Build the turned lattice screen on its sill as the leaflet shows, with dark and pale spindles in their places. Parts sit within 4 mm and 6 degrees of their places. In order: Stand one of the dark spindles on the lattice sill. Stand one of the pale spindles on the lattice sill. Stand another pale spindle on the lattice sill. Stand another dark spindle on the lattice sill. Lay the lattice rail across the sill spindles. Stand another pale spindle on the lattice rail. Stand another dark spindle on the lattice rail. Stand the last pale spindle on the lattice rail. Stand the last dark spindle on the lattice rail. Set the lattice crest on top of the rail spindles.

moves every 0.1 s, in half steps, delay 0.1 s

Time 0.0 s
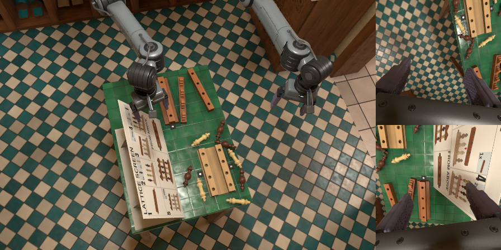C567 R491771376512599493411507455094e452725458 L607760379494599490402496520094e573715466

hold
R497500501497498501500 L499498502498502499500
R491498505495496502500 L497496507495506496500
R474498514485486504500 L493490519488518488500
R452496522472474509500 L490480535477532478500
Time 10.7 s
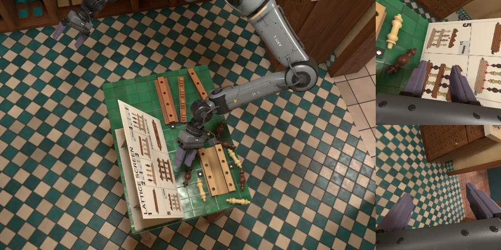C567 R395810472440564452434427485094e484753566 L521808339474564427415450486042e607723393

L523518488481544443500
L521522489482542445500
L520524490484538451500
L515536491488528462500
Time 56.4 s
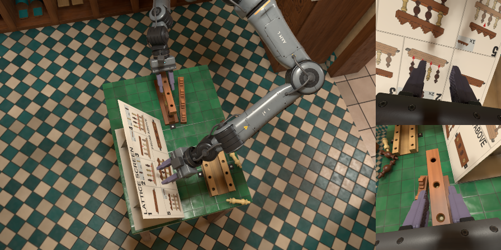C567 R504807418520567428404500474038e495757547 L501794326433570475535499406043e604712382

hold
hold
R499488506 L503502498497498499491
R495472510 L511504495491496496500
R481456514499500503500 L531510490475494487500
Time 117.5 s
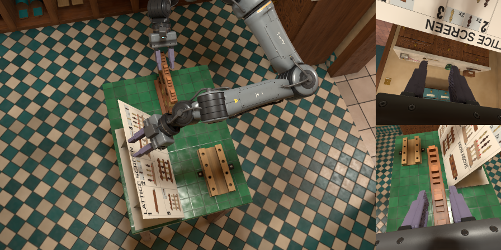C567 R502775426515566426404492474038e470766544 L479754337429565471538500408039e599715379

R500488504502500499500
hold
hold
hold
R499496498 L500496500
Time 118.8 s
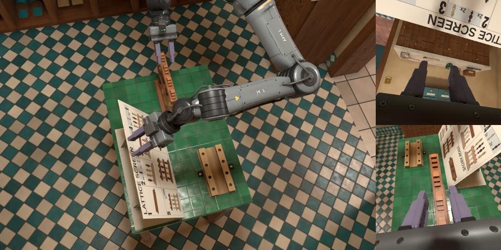C567 R502770427515566427404492474038e472762543 L479750337429565471539500408039e599711379

hold
Re484504493
Re463510478
Re450512470
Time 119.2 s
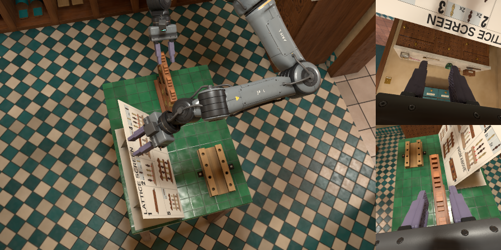C567 R502770427515566427404493474038e468763541 L479750337429565471539500408039e599711379

Re448510466
Re447508464
R495496496500500500540e455506465
R478486483500500500540e466504467
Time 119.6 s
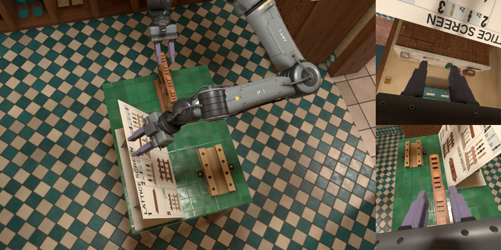C567 R502770427515566427404492474038e457765533 L479750337429565471539500408039e599711379

R459476469500500500540e474502469
R443466458500500500540e456500464
R437458452500500500540e474502476
R433456450500500500528e540502504
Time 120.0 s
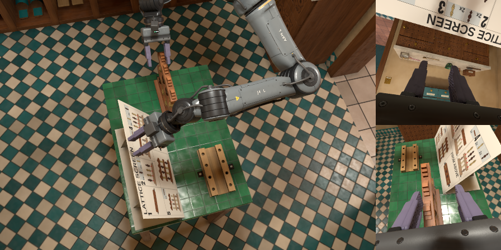C567 R492764419515566426404492474072e450765526 L479750337429565471539500408039e599711379

R440462453e598502510
R448470462e607498495
R458476470e580494481
R476488484e537496487
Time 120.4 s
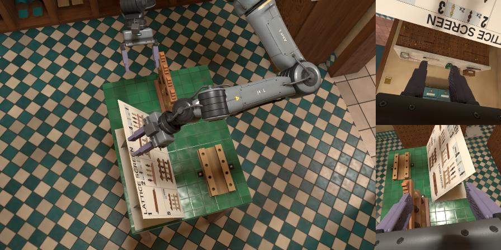C567 R479756409515566427404493474093e470765525 L479750337430565471539500408039e599711379

Re508500497
R498500501500500500500
hold
hold
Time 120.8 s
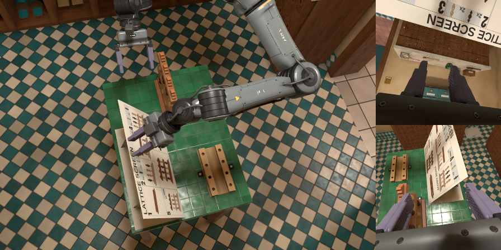C567 R477755408515566427404493474093e472765524 L479750337429565471538500408039e599711379

hold
hold
hold
hold
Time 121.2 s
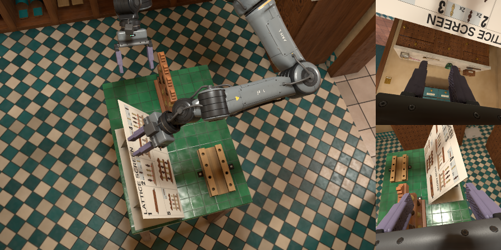C567 R477755408515566427404493474093e472765524 L479750337429565471538500408039e599711379

hold
hold
hold
hold
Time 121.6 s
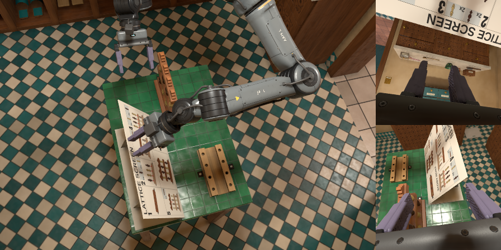C567 R477755408515566427404493474093e472765524 L479750337429565471538500408039e599711379

done
